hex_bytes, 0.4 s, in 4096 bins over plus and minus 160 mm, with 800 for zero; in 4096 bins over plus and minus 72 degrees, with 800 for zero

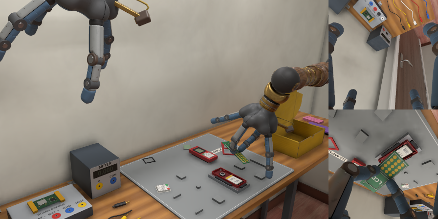R 261 482 951, -39 91 16, -73 -20 -65, 26, tips 0 -22 179, 135 0 166, 0 23 179, -139 0 163. L -201 104 574, -48 87 13, 64 45 -62, 195, tips 0 110 179, 110 0 179, 0 -110 179, -110 0 179. Camera 606, 0 34 94, 100 -1 0

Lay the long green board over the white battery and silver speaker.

8EE931AA4920A1A803F148008008008008008008008008008008008007FB8078048007FF7FF000800800800800800800800800800800800800
